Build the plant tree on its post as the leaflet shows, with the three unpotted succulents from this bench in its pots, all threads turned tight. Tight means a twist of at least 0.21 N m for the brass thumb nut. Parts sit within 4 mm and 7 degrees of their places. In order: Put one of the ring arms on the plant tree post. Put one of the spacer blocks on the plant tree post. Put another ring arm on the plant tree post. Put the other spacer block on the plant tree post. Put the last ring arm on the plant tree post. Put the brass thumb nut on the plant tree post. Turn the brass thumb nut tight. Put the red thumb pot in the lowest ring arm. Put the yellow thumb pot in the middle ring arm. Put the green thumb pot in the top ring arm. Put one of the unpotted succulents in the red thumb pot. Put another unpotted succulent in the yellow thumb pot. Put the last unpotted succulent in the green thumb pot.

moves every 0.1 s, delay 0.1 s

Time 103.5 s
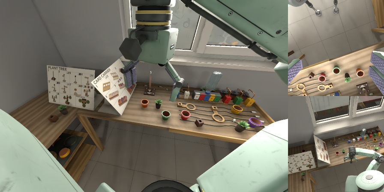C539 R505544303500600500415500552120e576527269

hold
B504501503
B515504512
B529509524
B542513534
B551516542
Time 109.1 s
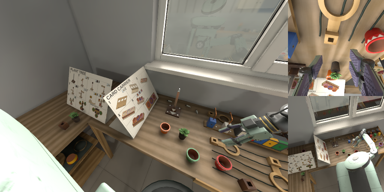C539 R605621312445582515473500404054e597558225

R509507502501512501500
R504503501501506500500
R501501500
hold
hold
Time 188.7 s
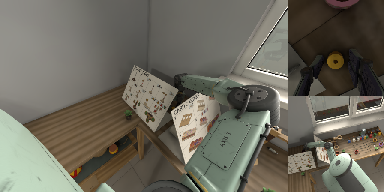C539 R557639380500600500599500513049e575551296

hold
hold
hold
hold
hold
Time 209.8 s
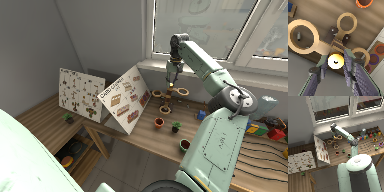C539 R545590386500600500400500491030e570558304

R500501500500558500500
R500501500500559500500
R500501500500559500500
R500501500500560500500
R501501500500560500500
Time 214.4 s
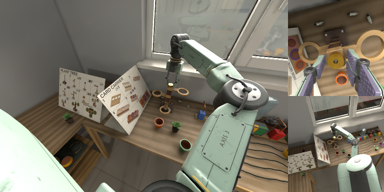C539 R545590386500600500589500455043e569551302

R500501500500440500500
R500500500500440500500
R499500500500440500500
R500500500500439500500
R500500500500441500500
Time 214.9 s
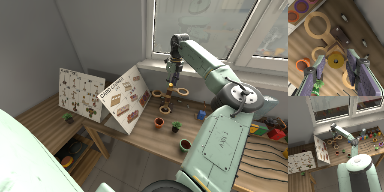C539 R545590386500600500581500559043e569554303

R500500500500440500500
R500501500500440499500e500500501
R500500500500440500500e500496498
R500500500500439500500
R501500500500441500500
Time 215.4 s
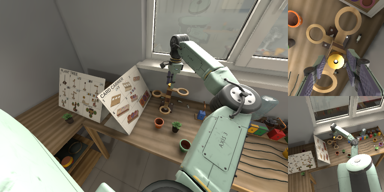C540 R544590386500600500483500599043e569555303

R500500500500440500500
R500500500500441500500
R499500500500441500500
R500500500500441500500
R500500500500453499478
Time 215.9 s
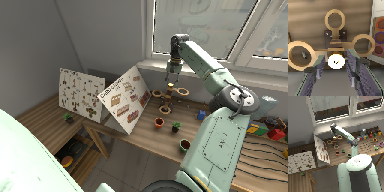C539 R545590386500600500405500530043e570557304

R500500500500476499500
hold
hold
hold
hold
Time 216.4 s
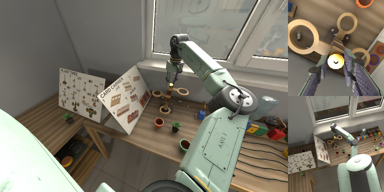C539 R545590386501600500401501487031e569558304

hold
hold
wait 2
R500500500500524500500
R500500500500549500500e499488496
R500500500500559500500
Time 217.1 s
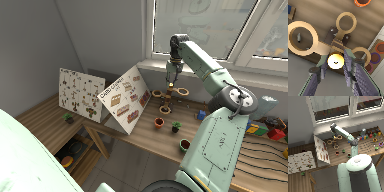C539 R544590386501600500400501501030e569557304

R500500500500561500500
R500500500500560500500e499491496
R500500500500559500500
R501500500500559500500
R501500500500559500500
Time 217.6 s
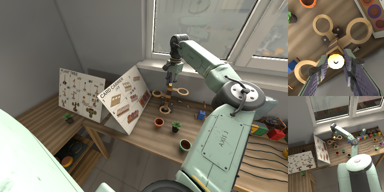C539 R544590386500600500455500589030e569552303

R500500500500561500500
R500500500500560500500e500498498
R500500500500559499500
R500500500500559499500
R500500500500560499500
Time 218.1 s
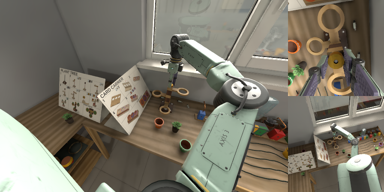C540 R544590386500600500560500580030e568549302

R501500500501561500500
R500500500501560499500
R500500500500559499500
R500500500500559500500
R500500500500561500500e498495499
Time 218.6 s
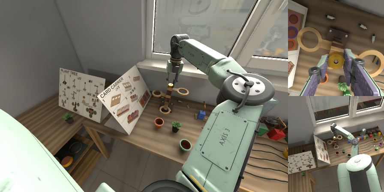C539 R544590387500600500599500483030e567545300

R500500500500560500500e501503501
R500500500500560500500
R500500500500559500500e498497500
R500500500500559500500e501503501
R500500500500560500500
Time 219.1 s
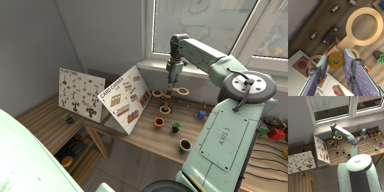C539 R545590387500600500529500404030e566543300

R500500500500561500500
R500500500500561500500
R500500500500556500500
R500500500500536500500
R500500500500513500500
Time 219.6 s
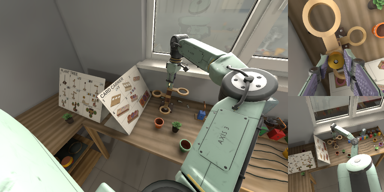C539 R544590386500600500429500430030e565541299

hold
hold
R500500500500500500512
hold
hold
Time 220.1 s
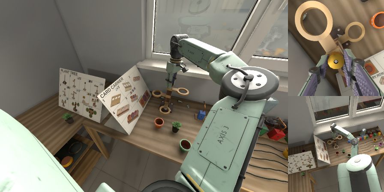C539 R544590386500600500421500439032e565540299

hold
R500500500500496500500
R500500500500476500500
R500500500500454500500
R501500500500443500500
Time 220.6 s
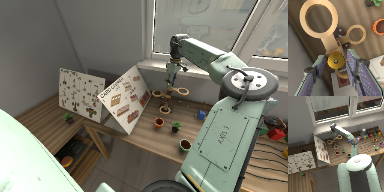C539 R544590386500600500438500422043e565541299

R500500500500442500500
R500500500500441500500
R500500500500440500500
R500501500500441500500
R500500500500441500500
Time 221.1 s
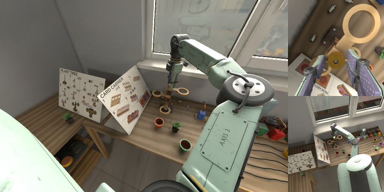C539 R545590386500600500540500408043e567546300

R499500500500441500500
R500500500500441500500
R500500500500441500500
R500500500500441500500
R500500500500441499500
